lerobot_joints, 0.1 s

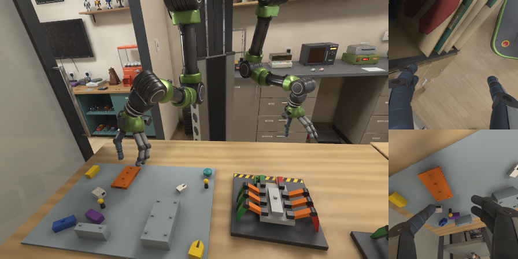R joints 46 -7 124 -41 -99 -89, 298 -552 953, 24 -28 -93, 79 61 3, 66, tips 0 -42 145, 12 41 146, -12 41 147. L joints 0 -25 117 0 -107 0, 330 221 799, 42 0 -91, -91 0 -42, 126, tips 0 75 145, 12 -74 147, -12 -74 147. Torso joints 672. Base. Camera 841 -559 1312, -80 35 -48, 44 89 -8
{"right_j1.pos": 45.9, "right_j2.pos": -6.7, "right_j3.pos": 124.2, "right_j4.pos": -41.2, "right_j5.pos": -98.8, "right_j6.pos": -88.8, "right_grip.pos": 53, "right_thumb_x.pos": 0.0, "right_thumb_y.pos": -42.3, "right_thumb_z.pos": 145.4, "right_index_x.pos": 11.5, "right_index_y.pos": 41.4, "right_index_z.pos": 146.4, "right_middle_x.pos": -11.5, "right_middle_y.pos": 41.2, "right_middle_z.pos": 146.8, "left_j1.pos": 0.1, "left_j2.pos": -24.9, "left_j3.pos": 116.6, "left_j4.pos": 0.1, "left_j5.pos": -106.9, "left_j6.pos": 0.0, "left_grip.pos": 100, "left_thumb_x.pos": 0.0, "left_thumb_y.pos": 75.2, "left_thumb_z.pos": 145.4, "left_index_x.pos": 11.5, "left_index_y.pos": -74.1, "left_index_z.pos": 146.5, "left_middle_x.pos": -11.5, "left_middle_y.pos": -74.1, "left_middle_z.pos": 146.5, "t1.pos": 672.4, "forward.pos": 0.0, "left.pos": 0.0, "turn_left.pos": 0.0}

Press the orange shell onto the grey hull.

{"right_j1.pos": 51.0, "right_j2.pos": 3.1, "right_j3.pos": 113.9, "right_j4.pos": -40.8, "right_j5.pos": -103.1, "right_j6.pos": -113.4, "right_grip.pos": 52, "right_thumb_x.pos": 0.0, "right_thumb_y.pos": -42.4, "right_thumb_z.pos": 146.1, "right_index_x.pos": 11.5, "right_index_y.pos": 40.9, "right_index_z.pos": 146.9, "right_middle_x.pos": -11.5, "right_middle_y.pos": 41.2, "right_middle_z.pos": 147.2, "left_j1.pos": 0.1, "left_j2.pos": -24.8, "left_j3.pos": 116.6, "left_j4.pos": 0.1, "left_j5.pos": -106.9, "left_j6.pos": 0.1, "left_grip.pos": 100, "left_thumb_x.pos": 0.0, "left_thumb_y.pos": 75.2, "left_thumb_z.pos": 145.4, "left_index_x.pos": 11.5, "left_index_y.pos": -74.1, "left_index_z.pos": 146.5, "left_middle_x.pos": -11.5, "left_middle_y.pos": -74.1, "left_middle_z.pos": 146.5, "t1.pos": 672.4, "forward.pos": 0.0, "left.pos": 0.0, "turn_left.pos": 0.0}
